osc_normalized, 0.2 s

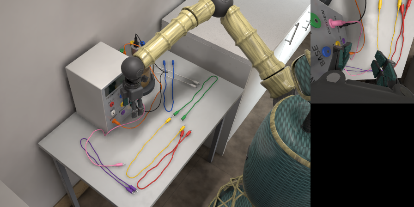R 713 -29 186, 2 2 -100, -76 65 -1, 66. Base. Camera 357 805 1283, 19 -62 -76, -95 -31 2

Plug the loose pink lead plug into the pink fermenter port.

[0.008, 0.143, -0.034, -0.001, 0.001, 0.506, -0.18, 0.000, 0.000, 0.000]
